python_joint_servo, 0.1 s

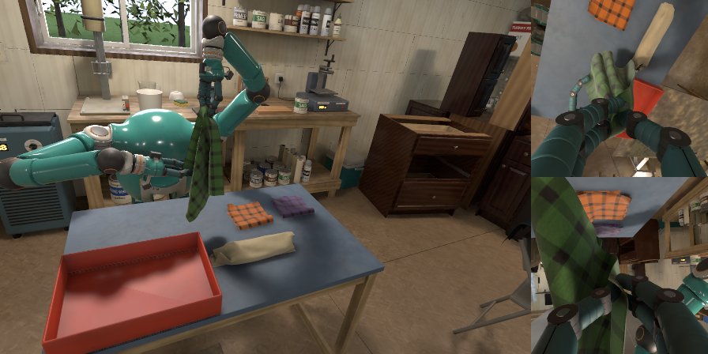R joints 105 68 -52 114 138 -43 -133, 434 47 227, -16 94 -31, -99 -17 0, 0, tips 0 -6 146, 12 3 147, -12 3 147. L joints 168 59 -75 75 -61 116 84, 454 116 439, 26 -10 -96, 90 38 20, 0, tips 0 4 145, 12 -2 147, -12 -2 147. Torso joints 320. Base. Camera 1330 -113 689, -79 40 -46, 40 91 11
right.servo_j([1.830, 1.180, -0.903, 1.992, 2.417, -0.742, -2.321])
right.gripper.move(0.000)
right.move_thumb(0.000, -0.006, 0.146)
right.move_index(0.012, 0.003, 0.147)
right.move_middle(-0.012, 0.003, 0.147)
left.servo_j([2.926, 1.033, -1.300, 1.300, -1.067, 2.017, 1.465])
left.gripper.move(0.000)
left.move_thumb(0.000, 0.004, 0.145)
left.move_index(0.012, -0.002, 0.147)
left.move_middle(-0.012, -0.002, 0.147)
torso.move(0.320)
base.move(0.000, 0.000, 0.000)

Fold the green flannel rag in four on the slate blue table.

right.servo_j([1.859, 1.213, -0.908, 2.006, 2.400, -0.767, -2.288])
right.move_thumb(0.000, 0.018, 0.132)
right.move_index(0.012, -0.017, 0.136)
right.move_middle(-0.012, -0.017, 0.136)
left.servo_j([2.925, 1.045, -1.292, 1.321, -1.057, 2.016, 1.463])
left.move_thumb(0.000, -0.017, 0.132)
left.move_index(0.012, 0.017, 0.136)
left.move_middle(-0.012, 0.017, 0.136)
